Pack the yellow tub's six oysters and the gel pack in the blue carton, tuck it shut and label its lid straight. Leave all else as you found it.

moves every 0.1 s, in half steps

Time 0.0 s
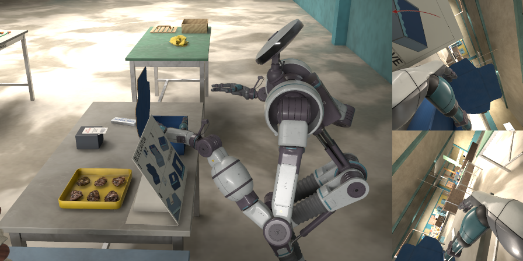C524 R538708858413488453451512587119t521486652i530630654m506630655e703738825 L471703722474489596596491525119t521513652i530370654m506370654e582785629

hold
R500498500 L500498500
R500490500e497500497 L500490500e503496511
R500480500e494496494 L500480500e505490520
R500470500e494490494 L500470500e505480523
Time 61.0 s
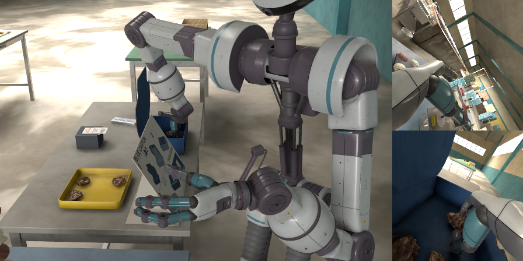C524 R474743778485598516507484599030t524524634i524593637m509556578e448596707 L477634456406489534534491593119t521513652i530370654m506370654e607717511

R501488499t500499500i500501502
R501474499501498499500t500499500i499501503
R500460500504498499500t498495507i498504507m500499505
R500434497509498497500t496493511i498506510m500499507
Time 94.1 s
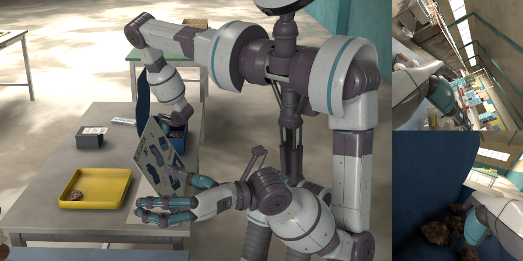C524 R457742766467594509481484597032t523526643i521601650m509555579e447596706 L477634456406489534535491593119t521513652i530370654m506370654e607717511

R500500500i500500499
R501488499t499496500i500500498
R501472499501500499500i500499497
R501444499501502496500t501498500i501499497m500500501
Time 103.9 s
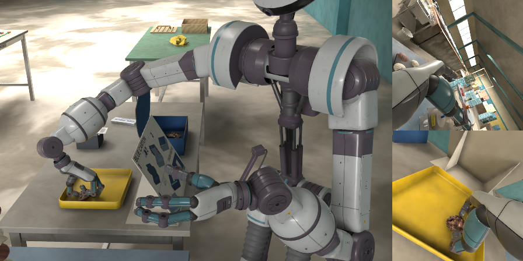C524 R391746632495600500600505499028t525525634i525591636m509554592e442642690 L477634456406489534535491593119t521513652i530370654m506370654e607717511

R500504500i500497499
Rt500506498i501496499m500500496
Rt500507498i501495499m500500496
hold
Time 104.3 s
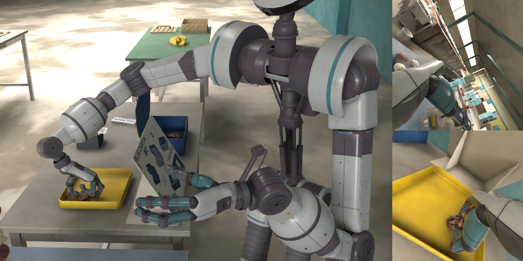C524 R391746632495600500600505499027t524526634i525592636m509554587e442642690 L477634456406489534534491593119t521513652i530370654m506370654e607717511

Rm500500496
hold
Rm500500496
R500500500
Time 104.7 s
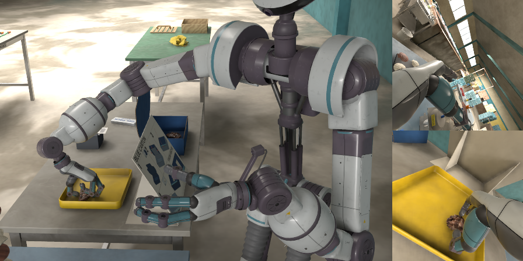C524 R391746632495600500600505499027t524526634i525592636m509554583e442642690 L477634456406489534535491593119t521513652i530370654m506370654e607717511

R500490500m500501497
R500478500500502500500
R500454500501504501500
R500428500501508501500i500494499m500501498
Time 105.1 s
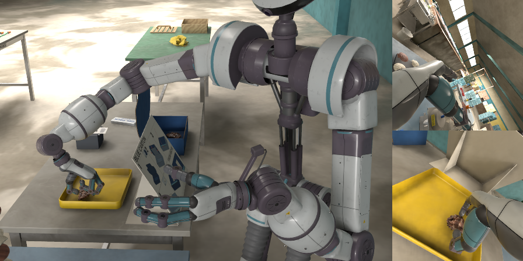C524 R391742632495600501600506498027t524526634i525592636m509555580e442638692 L477634456406489534535491593119t521513652i530370654m506370654e607717510

R503404503503508500500
R508390509503506500500
R517386517506502500500
R524388527511498500500
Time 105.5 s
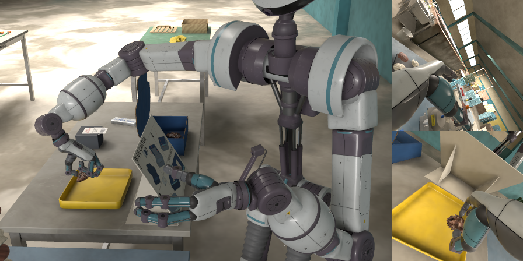C524 R392724633493600503600507494027t524526634i524592636m509556578e441619698 L477634456406489534535491593119t521513652i530370654m506370654e607717511

R530394537514492500500
R539400546516488499500
R544404552518486499500e511358500
R548410559521482499500
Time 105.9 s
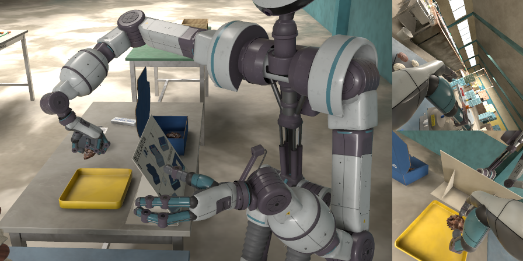C524 R398703641492599513600508500027t524526634i524592636m509556578e442589699 L477634456406489534535491593119t521513652i530370654m506370654e607717511

R550414563521480499500t500506499i501494498
R554420567523478498500
R557428570523478498500
R559436576523478498500
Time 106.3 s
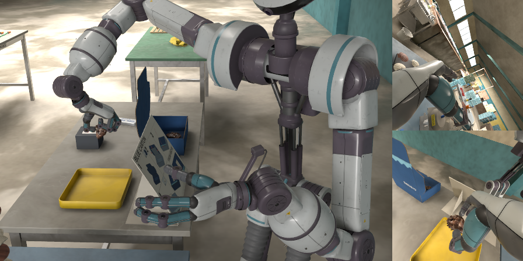C524 R409686654488596526598508516027t524526634i524592636m509556578e448564698 L477634456406489534535491593119t521513652i530370654m506370654e608717511

R562446585520478495500
R562456590519478493500
R562466596517478492500e543420484
R562476599517478492500
